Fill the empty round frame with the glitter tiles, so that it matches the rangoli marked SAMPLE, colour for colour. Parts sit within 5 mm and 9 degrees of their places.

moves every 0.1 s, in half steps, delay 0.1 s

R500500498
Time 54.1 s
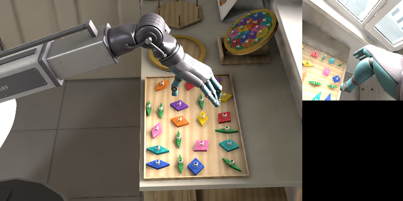C543 R522724498500600500597500476093t515490622i521603619m504605623r487605619l472601598e472682503

Rm500499500
Ri498500500m500485501r500493502l500498501
Ri496500500m500461494r500464501l501481507
Ri495500500m501442477r501442485l504457503
Rm502448466r503438464l509439482
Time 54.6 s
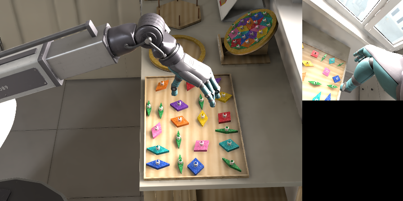C543 R522724498500600500597500476086t515490622i519603619m504579622r487584623l472591603e472682503

Rm502470470r504461461l509451468
Ri499500500m501489483r503483471l507474470
Rm501497493r501496487l503492484
R502500498r500499494
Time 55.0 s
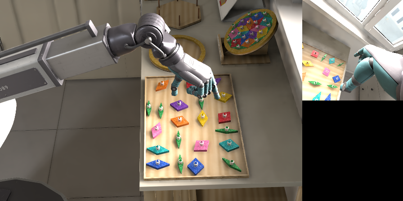C543 R522724498500600500597500476065t515490622i516603619m506537588r491532582l481534575e472682503

R506502502t500504500i500497501l501499497
R512506506t500508500i500494502l501500498
R518510514t500510500i500491503
R524514519t500510499i499490502
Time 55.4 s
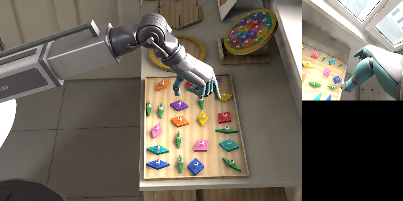C543 R524725499500600500597500476057t515496622i516599620m506537587r491532578l481532571e473682504

R531520523500502500500t500510496i499490497
R535526525t500511489i500490492
R535530527t500510487i500490486
R535532525t501510489i501490487
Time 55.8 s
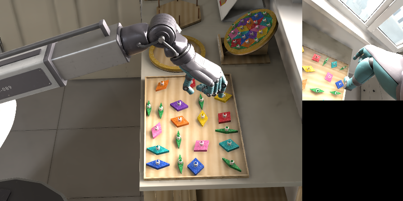C543 R530729505499600500597501475036t515510615i515586616m506537587r491532578l481532571e478685508

R533536523500502500500t501509492i501490491
R531538523t502510495i502490496
R529540523502502498500t501510497i501491499
R526542519t501508499i501495500
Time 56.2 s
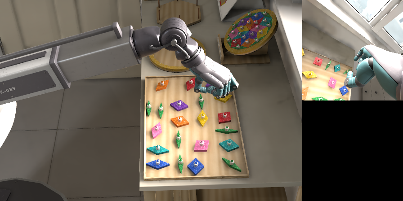C543 R537737510499600500597501474018t517521605i517573605m507536587r491532578l481532571e485691513

R524544517500502500500t500503499i501495500
R524546517t500501500
R522546517500502500500t500501500
R520548516t500502500
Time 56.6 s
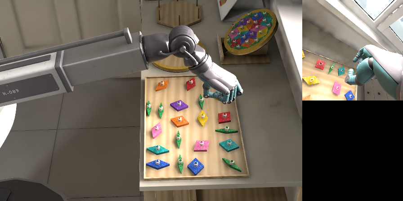C543 R542746514499600500596501473010t517526604i518567605m507536587r491532578l481532571e490699517

R516548512500502498500t500501499i500497499
R516550512t501504498i501493497m500499497r500499496l502500497
R514550512t500499500i500499500m499500500r500499500l501500500
R514552510t500500501i499502501m500500501
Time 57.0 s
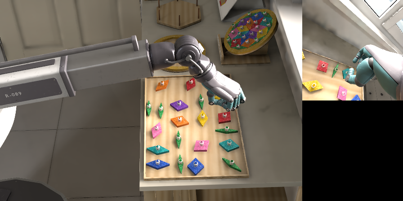C543 R546757517500600500596500472005t518529603i518563604m507536585r491531577l482532569e493708520

R512552508500502500500
R512552508
R510550506500502500500i500501500
R510544504
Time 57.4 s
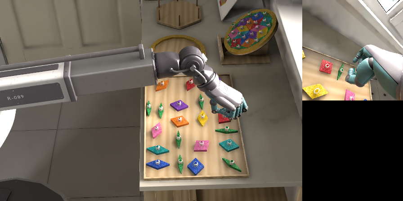C543 R549768520500600500596500471007t517529604i518566605m507536587r491531578l482532570e496718523

R506538504
R504532504502502500500
R504524502
R504516500
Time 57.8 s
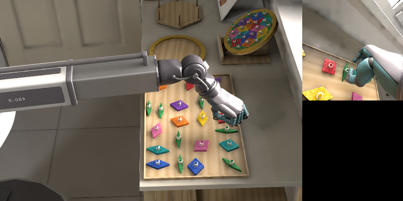C543 R550776521500600500595500470007t517529604i518566605m507536587r491531578l482532570e498725524

R502508498
R500502498
hold
hold
hold
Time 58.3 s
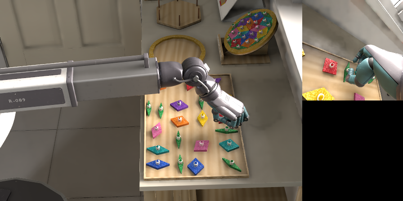C543 R550777521500600500595500470007t517529604i518566605m507536587r491531578l482532570e498727524

hold
hold
R500498496
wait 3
R500502498
R498506498
R496508496
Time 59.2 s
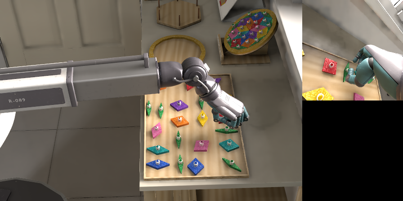C543 R550777521500600500595500470007t517529604i518566605m507536587r491531578l482532570e498727524

R496510496
R496510496
R496510496
R496510496
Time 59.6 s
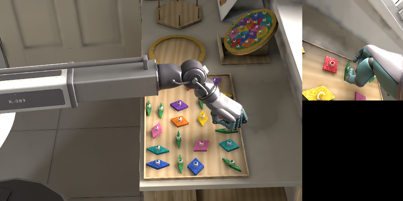C543 R549779520500600500595500470007t517529604i518566605m507536587r491531578l482532570e497728524

R496510496
R498508496
R498508496
R500510498
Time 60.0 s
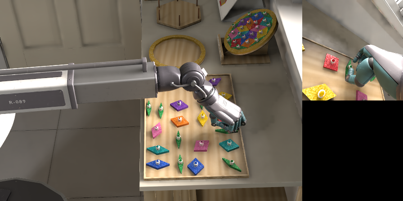C543 R549781520500600500595500470007t517529604i518566605m507536587r491531578l482532570e496730523

R500510498
R502508498
R500506498
R500506498
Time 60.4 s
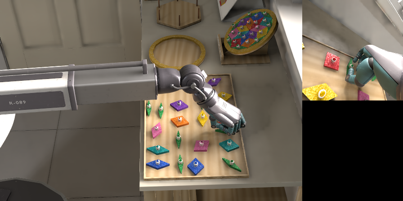C543 R548783520500600500595500470007t517529604i518566605m507536587r491531578l482532570e496732523

R500506498
R500506498
R500506498
R500508498
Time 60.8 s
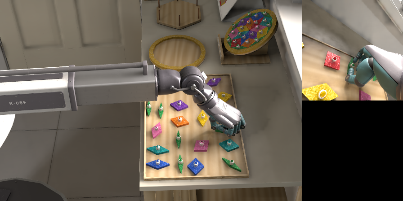C543 R548785520500600500595500470007t517529604i518566605m507536587r491531578l482532570e496733523

R500500498
hold
hold
hold
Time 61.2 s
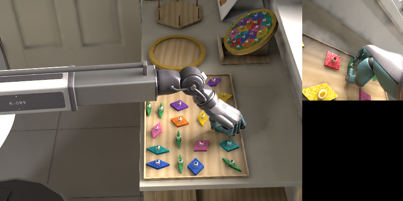C543 R548785520500600500595500470007t517529604i518566605m507536587r491531578l482532570e496733523

hold
hold
hold
R500498498t500503500i500498500
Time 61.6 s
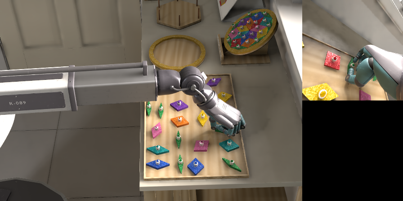C543 R548785520500600500595500470007t517529604i518566605m507536587r491531578l482532570e496733523

Rt500505500i500495500
hold
Ri501495499
R502500500t500502500i501495499
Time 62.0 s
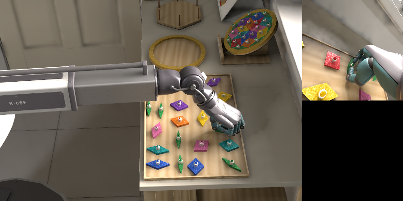C543 R548785520500600500595500470002t517533604i518562605m507536587r491531578l482532570e496733523

Ri501495499
R500500498t500502500i501495499
Rt500500499i500499499m500500499r500500499
Rt500501498i500498498m500499496r500499497l501500497
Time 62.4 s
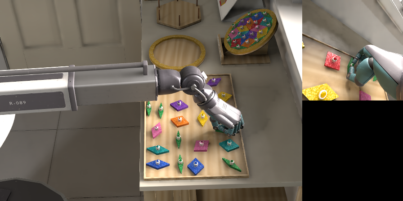C543 R549785520500600500595500470000t517534605i519558604m507536587r491531578l482532570e496733523

Rm500498496r501499496l502499496
R500498498t501504498i501497498m500498496r500499496
R500486498m500498496r500499496l502500496
R500472500m500499496r500499496l501500497
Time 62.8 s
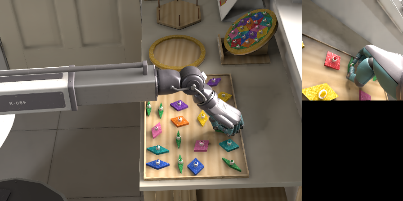C543 R548785520500600500595500470000t518534604i519558603m507535583r492530575l483531567e496733523

R498464506500498500500t500502499m500499496r500499496
R492466516
R485476536500496500500
R479484557500494500500
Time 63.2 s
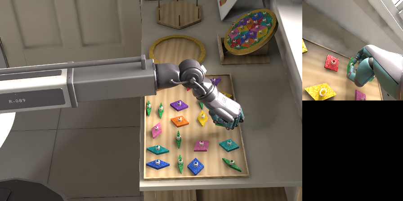C543 R548778522500600500596500471000t518536604i520558604m507533579r492529572l483531563e496727524

R472490577500494500500m500500499r500500497l500500499
R466496591500494500500
R462500597500492500500
R462500597500492500500
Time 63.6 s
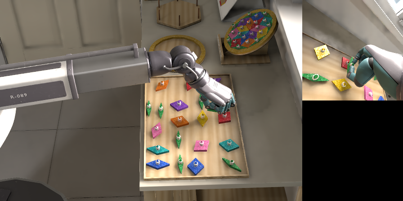C543 R542776537500600500597500475000t518536604i520558604m507533578r492529570l483531562e490726537

R462500597502494500500
R464500597502494500500
R464500597502494502500
R462500597502492502500
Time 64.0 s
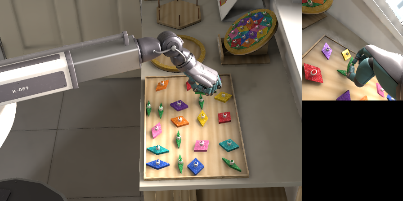C543 R534776558501600499598499480000t518536604i520558604m507533577r492529570l483531562e482726553

R462500597500492500500
R462500597500494500500
R464500597502494502500
R464500595502492502500
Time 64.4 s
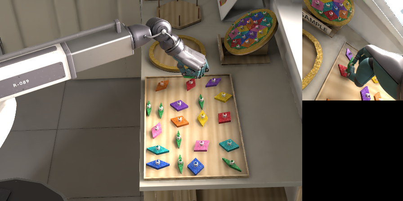C543 R527776579501600499599499484000t518536604i520558604m507533577r492529570l483531562e476726570

R468504585502492500500
R474508571500494500500
R483508548500496500500
R489506530502496500500
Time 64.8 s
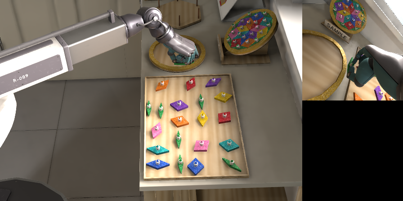C543 R520777597500600499599500489000t518536604i520558604m507533577r492529570l483531562e470727584

R494504514
hold
hold
hold
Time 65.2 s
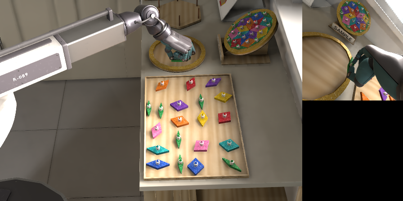C543 R518778602500600500600500491000t518536604i520558604m507533577r492529570l483531562e469727588

hold
R500510496500496502500
R500520494500492502500
R500522494500494500500
R500518496
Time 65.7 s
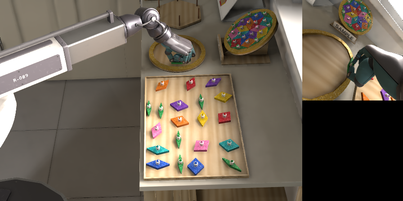C543 R518781601500600500600500494000t518536604i520558604m507533577r492529570l483531562e469729586

R500514498
R502510498
R502506496
R502504494
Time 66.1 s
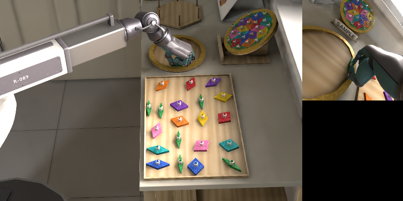C543 R518784601500600500600500495000t518536604i520558604m507533577r492529570l483531562e469732586

hold
hold
R500500498
hold
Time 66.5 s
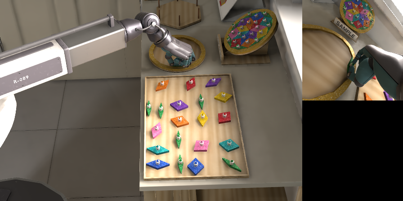C543 R518784600500600500600500495000t518536604i520558604m507533577r492529570l483531562e469732586

Ri500497499
Rt500501500i500499500
R500498498t500499500i500501500r500501500
Rr500501500
